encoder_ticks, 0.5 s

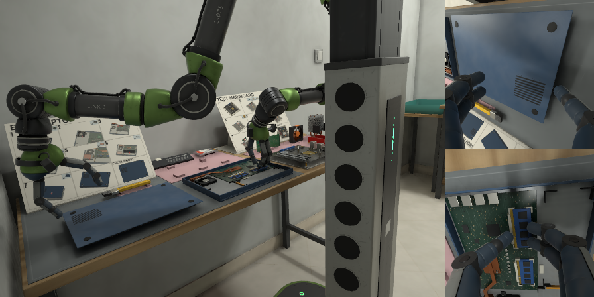R joints -66 -24 112 -44 -79 -99, 259 -31 38, 7 -1 -100, -98 17 -7, 19, tips 0 -18 145, 12 19 147, -12 17 147. L joints 52 15 84 -6 -89 -152, 367 556 98, -9 -47 -88, 15 87 -48, 96, tips 0 57 145, 12 -56 146, -12 -55 146. Torso joints 725. Base. Camera -351 770 343, 68 -69 -24, -73 -68 -9
1300,1776,3325,1552,1153,917,19,0,-18,145,12,19,147,-12,17,147,2640,2220,3008,1983,1032,313,96,0,57,145,12,-56,146,-12,-55,146,725,0,0,2048

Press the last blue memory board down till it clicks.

1275,1777,3289,1479,1163,976,18,0,-18,146,12,17,147,-12,17,147,2640,2220,3008,1984,1032,313,96,0,58,145,12,-56,146,-12,-56,146,725,0,0,2048
